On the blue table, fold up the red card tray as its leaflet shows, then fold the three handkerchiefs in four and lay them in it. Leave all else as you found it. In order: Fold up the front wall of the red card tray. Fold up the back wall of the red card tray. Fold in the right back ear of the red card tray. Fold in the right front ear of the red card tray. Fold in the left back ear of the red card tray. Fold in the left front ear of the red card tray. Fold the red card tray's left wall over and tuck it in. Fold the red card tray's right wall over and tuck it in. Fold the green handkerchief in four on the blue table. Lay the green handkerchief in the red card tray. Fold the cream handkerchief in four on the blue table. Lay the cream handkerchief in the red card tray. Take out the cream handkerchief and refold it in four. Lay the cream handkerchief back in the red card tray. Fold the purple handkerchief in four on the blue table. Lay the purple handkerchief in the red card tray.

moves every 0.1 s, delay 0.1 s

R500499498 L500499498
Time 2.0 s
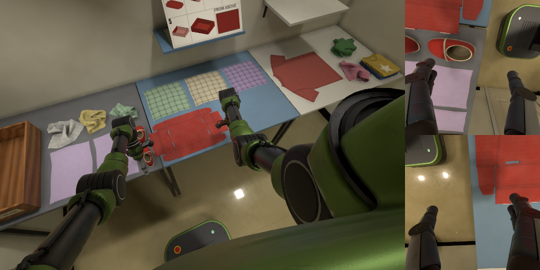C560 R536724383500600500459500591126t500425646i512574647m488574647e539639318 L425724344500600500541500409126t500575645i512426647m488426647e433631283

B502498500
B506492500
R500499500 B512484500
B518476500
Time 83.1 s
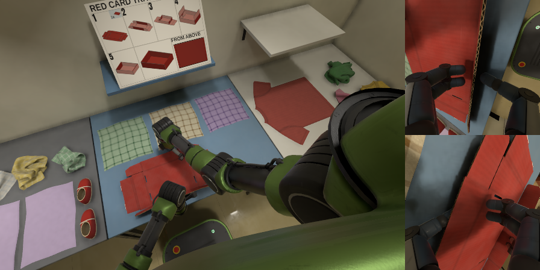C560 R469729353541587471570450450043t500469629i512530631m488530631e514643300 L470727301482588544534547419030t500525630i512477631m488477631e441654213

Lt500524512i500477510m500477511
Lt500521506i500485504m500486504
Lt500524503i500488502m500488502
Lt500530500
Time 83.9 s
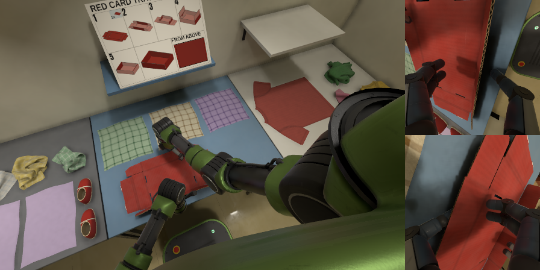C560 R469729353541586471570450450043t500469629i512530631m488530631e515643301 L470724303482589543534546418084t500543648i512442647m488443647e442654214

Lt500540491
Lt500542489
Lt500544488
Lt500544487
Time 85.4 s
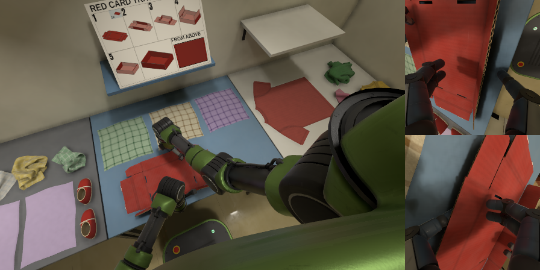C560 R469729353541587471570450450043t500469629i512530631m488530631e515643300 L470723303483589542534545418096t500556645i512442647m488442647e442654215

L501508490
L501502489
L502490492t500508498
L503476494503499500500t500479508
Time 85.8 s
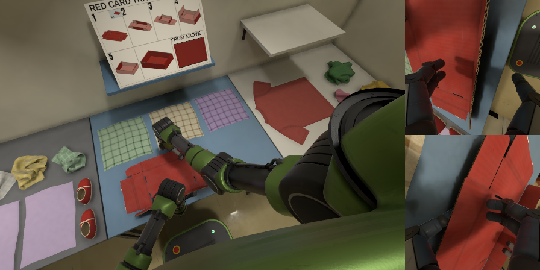C560 R469729353541587471570450450043t500469629i512530631m488530631e515643300 L470724301482589542534546418126t500586636i512442647m488442647e440654212

L502473494501498499500t500475509
L500477497500495498500t500480506
L498484502499491496500
L496490505498488494500
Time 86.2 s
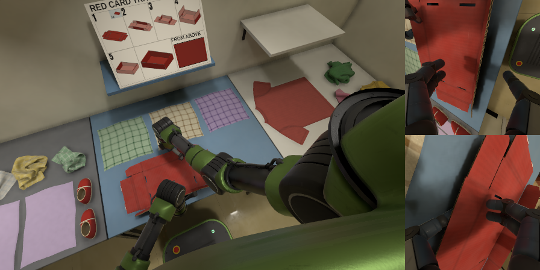C560 R469729353541586471570450450043t500469629i512530631m488530631e515643301 L470716299482589542538546420103t500562645i512442647m488442647e440654211

L494494506498486493500
L494495507498486493500
L494495507498486493500
L494495507498486493500
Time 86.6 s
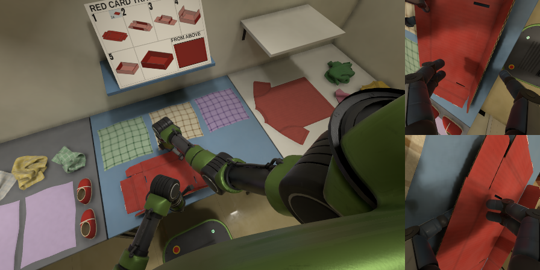C560 R469729353541587471570450450043t500469629i512530631m488530631e514643300 L468714301483591538552541425100t500559645i512442647m488442647e441654212

L494495506497486493500
L494495506498486493500
L494495507498485493500
L494495507498485493500
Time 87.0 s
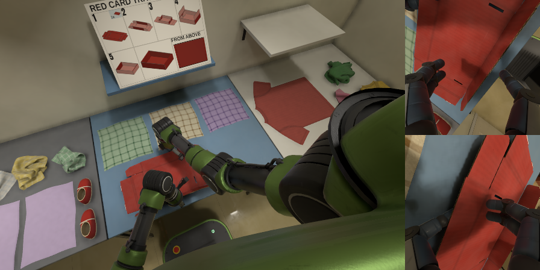C560 R469729353541587471570450450043t500469629i512530631m488530631e515643300 L466712304485594531569533436100t500559645i512442647m488442647e443654214

L494495507498486493500
L494496507497486494500
L494497507497486494500
L494500508497485495500
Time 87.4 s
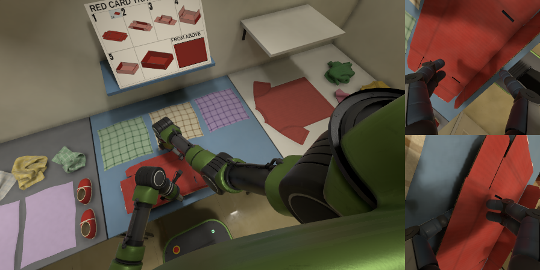C560 R469729353541587471570450450043t500469629i512530631m488530631e515643300 L464711307488596526582525448100t500559645i512442647m488442647e444655216

L493502509496485495500
L493504509496486495500
L493505510496486495500
L493506510496485496500
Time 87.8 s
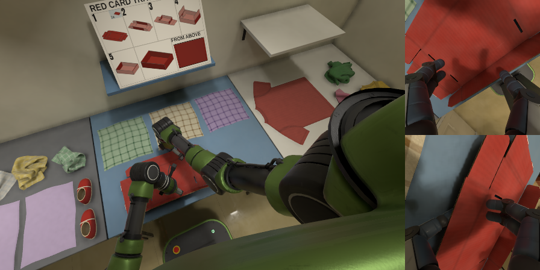C560 R469729353541587471570450450043t500469629i512530631m488530631e515643300 L461711310490598519591517463100t500559645i512442647m488442647e445655220

L492506510495485496500
L492505509495485496500
L493505509496486496500
L493505509496486496500
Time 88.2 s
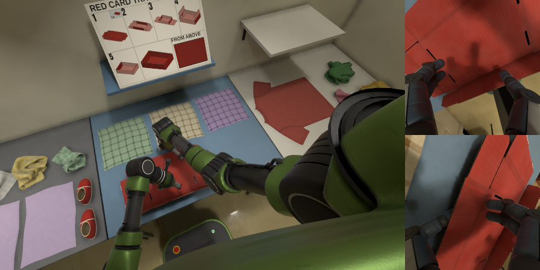C560 R469729353541587471570450450043t500469629i512530631m488530631e515643300 L459714313492599512597510480100t500559645i512442647m488442647e445655224

L493505510496486496500
L492505510495485495500
L492506509495485495500
L493507509496485496500
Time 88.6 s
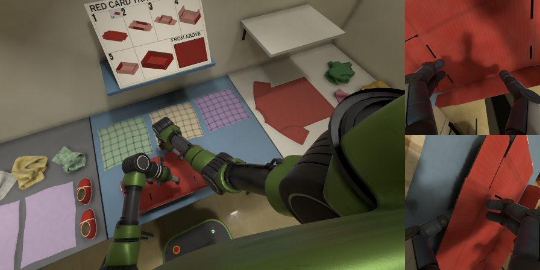C560 R469729353541587471570450450043t500469629i512530631m488530631e515643300 L456716317496600505600504496100t500559645i512442647m488442647e444655229

L494509508497485497500
L495511506498486498500
L496514504499487499500
L497514502499489499500
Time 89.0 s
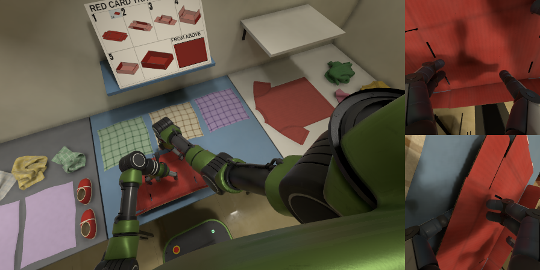C560 R469729352541587471570450450043t500469629i512530631m488530631e515643300 L454719319500600500599500514100t500559645i512442647m488442647e444654231

L498512501500491500500
L499508500500494500500
hold
hold
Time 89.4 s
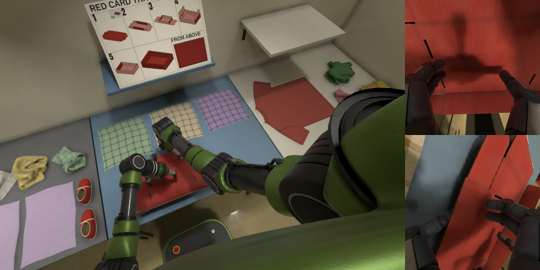C560 R469729352541587471570450450043t500469629i512530631m488530631e515643300 L453723320500600500597500524100t500559645i512442647m488442647e444654231

hold
L501500500
L501502500
L500503500
L500505499
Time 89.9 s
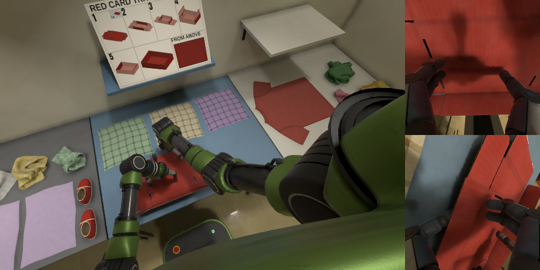C560 R469729352541587471570450450043t500469629i512530631m488530631e515643300 L453724320500600500597500525100t500559645i512442647m488442647e444654231

L500506500
L500508500
L500508500
L501508500
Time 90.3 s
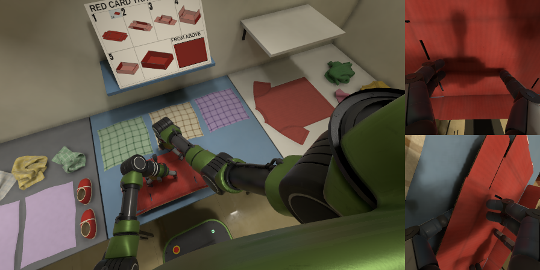C560 R469729352541587471570450450043t500469630i512530631m488529631e515643300 L453726320500600500597500525100t500559645i512442647m488442647e444654231

L501508499
L500508499
L500508499
Rt500502499 L500507499
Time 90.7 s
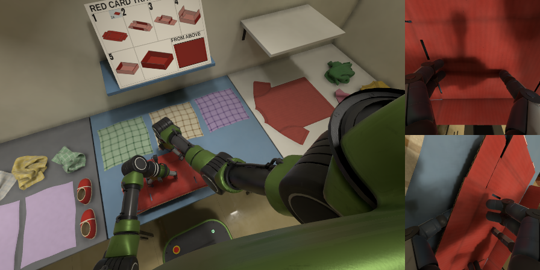C560 R469729353541586470570449450045t500468630i512530631m488530631e514643301 L453728321500600500597500525100t500559645i512442647m488442647e444654232

Rt500503499 L500506499
Li500501500
Rt500504498 L500505499
hold
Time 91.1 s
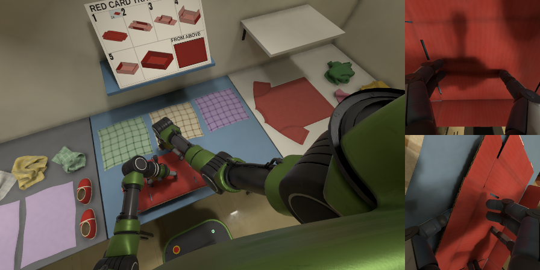C560 R469729353541586470570449450045t500468630i512530631m488530631e514643301 L453729321500600500597500525100t500559645i512441646m488442647e444654233

hold
Rt500504498
Rt500504498 L500506499
L500509499
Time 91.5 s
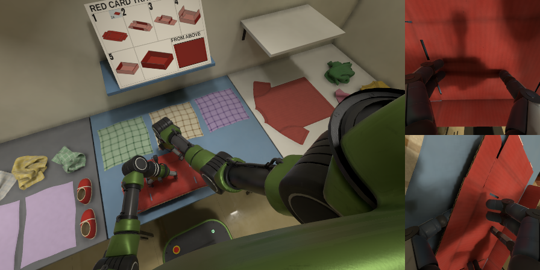C560 R469729353541586470570449450044t500468630i512530631m488530631e514643301 L453729321500600500597500525100t500559645i512441646m488442647e444654233

Rt500505498 L500510499
L500510499i500502501
hold
L500510498
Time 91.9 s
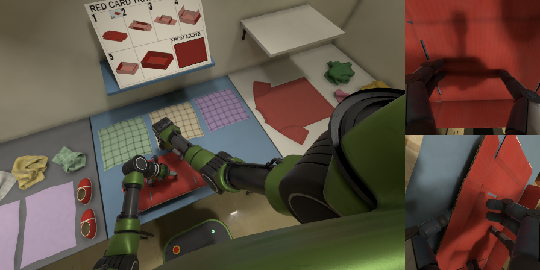C560 R469729353541586470570449450044t500468630i512530631m488530631e514643301 L453729321500600500597501525101t500559645i512441646m488442646e444654233

L500511498
Rt500505498
hold
Li500503502m500501501
Rt500506498
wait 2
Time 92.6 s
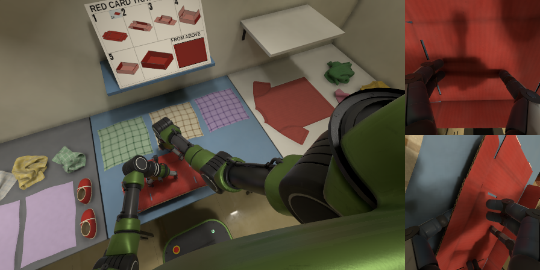C559 R469729353541586470570449450043t500469630i512530631m488530631e514643302 L453729322499600500597501525101t500559645i512441647m488441646e443654234

Li500504501
R501498500
R503497500 Lt500501501
R506496500t500505497 Lm500501501
R506493499 Lm500501501
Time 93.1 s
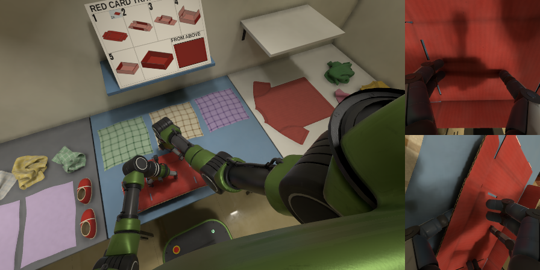C559 R469729353541586470570449450043t500469630i512530631m488530631e514643301 L453729322499600500597501525101t500559645i512441647m488442646e444654234

R505491498
R504488497
R504487495
R504487493t500507497
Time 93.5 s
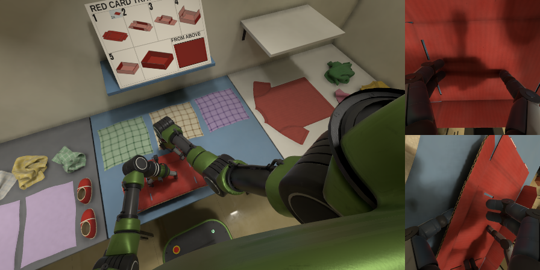C559 R470727352541586471570450450044t500468630i512530631m488530631e516645300 L453729322499600500597501525101t500560646i512442647m488442647e444654234

R504488492
R505490490t500508497 Li500504501
R505491489
R505493488
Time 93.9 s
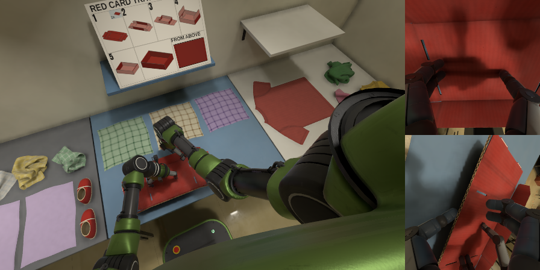C559 R472723350541587471570450449044t500468629i512530631m488530631e520647295 L453729322499600500597501525100t500559646i512442647m488442647e444654234

R506495487 Lt500500499
R506496486t500507498
R506498485
R506500485
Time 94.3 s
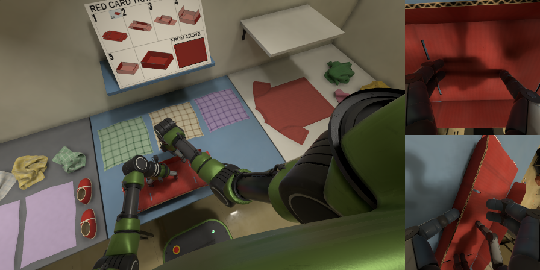C559 R473721346540587471570450449042t500470629i512530631m488530631e522649293 L453729322499600500597501525101t500559645i512442647m488442647e443654234

R506502485 Lt500500501
R506503486t500505499
R506504487
R505505489t500503500
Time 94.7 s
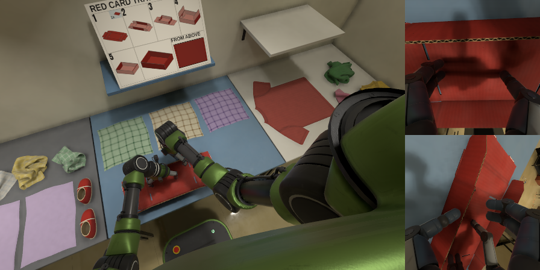C559 R475721342540587471570451449040t500472628i512530631m488530631e525650289 L453729322499600500597501525101t500559645i512442647m488442647e443654234

R505505491t500502500
R503504494t500501500 Li500505501
hold
Rt500500501
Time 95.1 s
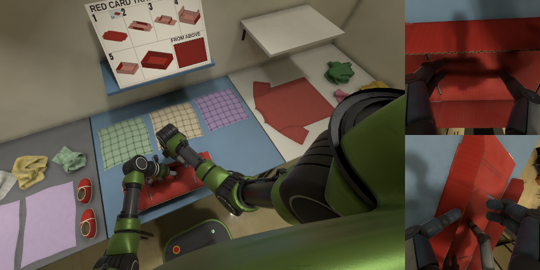C559 R475722340540587471570451449040t500473628i512530631m488530631e526651287 L453729322499600500597501525101t500559645i512442647m488442647e443654234

R502502497t500499501
Rt500498501
Rt500498501 Lt500499501
Rt500498501
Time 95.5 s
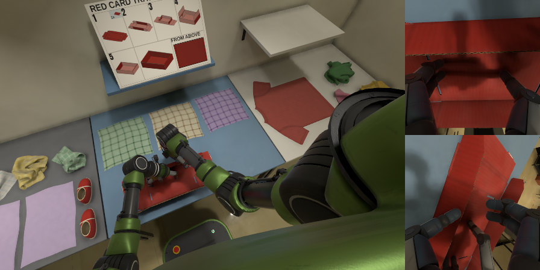C559 R476722340540587471570451449040t500472629i512530631m488530631e526651287 L452729322499600500597501525101t500559645i512442647m488442647e443654234

R502504497t500497501
R502505496
R502506495
R502506495t500496502
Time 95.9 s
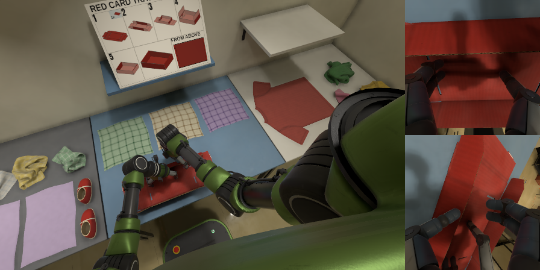C559 R476722340540587471571451449041t500472628i512530631m488530631e526651287 L452729322499600500597501525101t500559646i512442647m488442647e443654234

R502506494
R503506494t500495502
R503507493t500495503 Li500506501
R500500500500500500500t500495503
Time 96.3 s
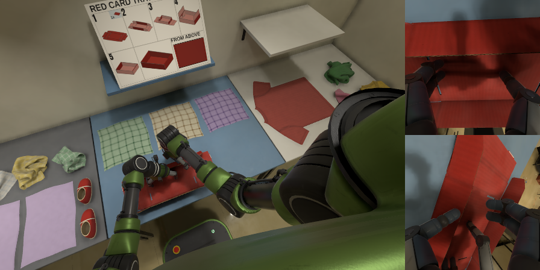C559 R476723339540587472571451448041t500471628i512530631m488530631e527651286 L452729322499600500597501525101t500559646i512441646m488442647e443654234

R499500501499500499500t500495503
R499500500t500494503
hold
hold
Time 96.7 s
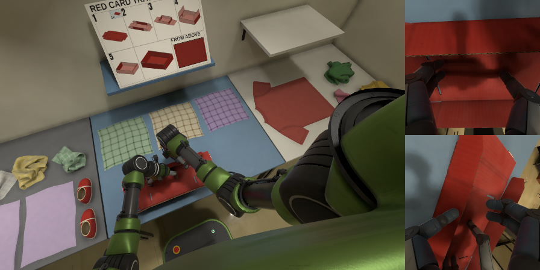C559 R476722340540587471570451448044t500468630i512530631m488530631e526651287 L452729322499600500597501525101t500559646i512442646m488442647e443654234

Rt500498501
R501502499499499499500
R501503500
R502503502t500499501
R502502506 Li500507501
